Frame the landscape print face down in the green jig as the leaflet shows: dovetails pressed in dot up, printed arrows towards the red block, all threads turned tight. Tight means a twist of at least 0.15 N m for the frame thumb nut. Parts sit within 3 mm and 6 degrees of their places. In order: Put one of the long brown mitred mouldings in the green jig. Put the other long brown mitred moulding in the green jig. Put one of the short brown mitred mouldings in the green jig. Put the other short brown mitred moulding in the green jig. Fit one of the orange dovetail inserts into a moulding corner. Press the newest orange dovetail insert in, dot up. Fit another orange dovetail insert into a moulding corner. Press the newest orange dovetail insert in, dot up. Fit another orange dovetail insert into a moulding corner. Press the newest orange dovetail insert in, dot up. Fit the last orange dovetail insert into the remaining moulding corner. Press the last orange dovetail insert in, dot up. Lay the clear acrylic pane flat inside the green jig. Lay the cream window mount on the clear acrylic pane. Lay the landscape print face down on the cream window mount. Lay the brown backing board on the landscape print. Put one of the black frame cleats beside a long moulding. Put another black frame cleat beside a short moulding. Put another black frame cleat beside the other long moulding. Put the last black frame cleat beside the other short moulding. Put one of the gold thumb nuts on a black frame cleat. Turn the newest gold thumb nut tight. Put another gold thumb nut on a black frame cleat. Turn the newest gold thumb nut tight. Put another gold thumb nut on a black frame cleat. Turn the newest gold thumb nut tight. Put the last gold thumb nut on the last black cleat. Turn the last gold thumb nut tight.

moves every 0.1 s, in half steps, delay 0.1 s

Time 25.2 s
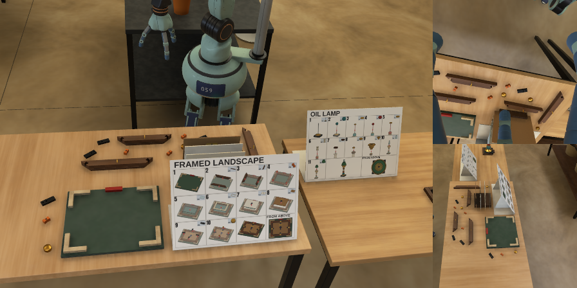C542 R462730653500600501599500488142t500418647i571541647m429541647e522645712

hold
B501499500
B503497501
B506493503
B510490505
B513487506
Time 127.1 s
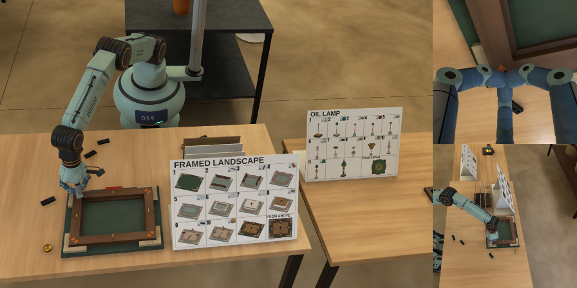C542 R405791501500600501444501417000t500495631i505504631m494503632e429697579

R510456502m523487475
R535446507500502500500t500511489i484490483m516491483
R566448513500506500500t500496497i500500495m501500495
R596450518500508500500t500485501i512507501m489507501
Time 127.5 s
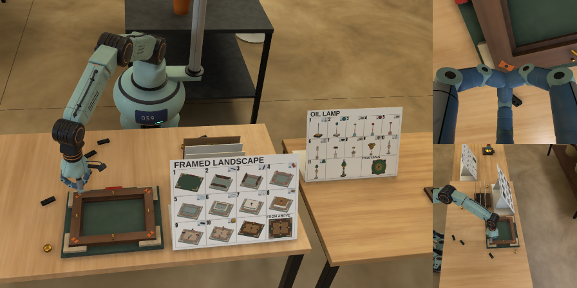C542 R408783502500600501443500418000t500495631i505503631m494503631e431693581

R614454522501508499500t500484502i513509502m487509502
R620456525501508499500t500489502
R621456524500508500500t500496501i505503502
R621456524500508500500m498501501
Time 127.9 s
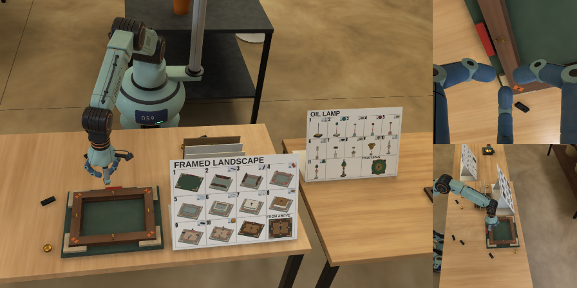C542 R432773506500600500438500421024t500479632i516511632m483510632e443680588

R623458525500510497500
R623458525500510497500t500501500m500499500
R621458524501508499500i500499500m501499500
R620458522501508499500
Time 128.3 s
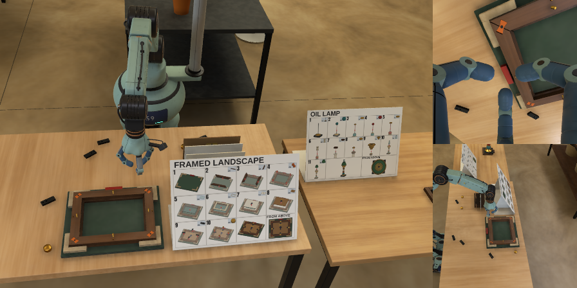C542 R459763511500600499433499426027t500478633i518511633m481511633e455672594

R621460524501508499500
R623470528501510499500
R623480531501510499500
R627486527500508497500
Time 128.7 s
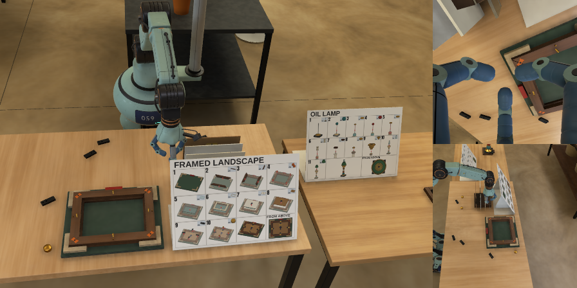C542 R486755517500600500428500430026t500479633i518511633m482511633e465670599

R624492518501508499500
R616496504500508500500
R599500492500506500500
R567510488501504499500
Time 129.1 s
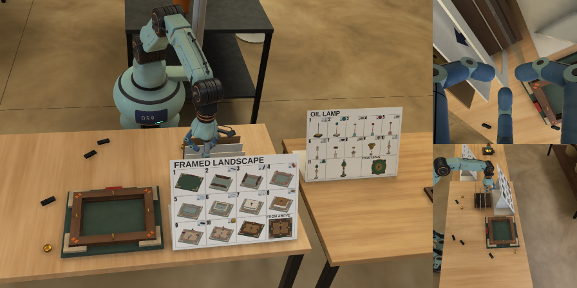C542 R513753521499600500424500435026t500479633i518510633m482511633e476674598

R537518492
R516512496
hold
hold
